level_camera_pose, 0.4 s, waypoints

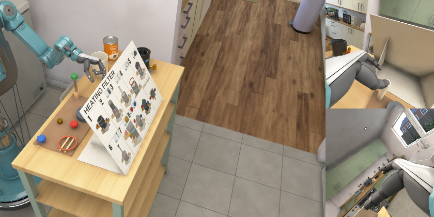R -717 600 713, 96 6 28, 29 -14 -95, 96, tips 15 -12 123, 21 106 124, 4 106 125. L -225 968 1152, 35 55 -75, -91 0 -42, 22, tips 15 -21 124, 15 -73 125, 6 -44 74. Base. Camera 1126, 6 70 71, 100 -8 0
R321650428596506528529486405096t500500500i500500500m500500500 L444742538535555425409500458022t500500500i500500500m500500500 B500500500

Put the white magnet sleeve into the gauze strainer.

L444743535535555424409500458023m500500501
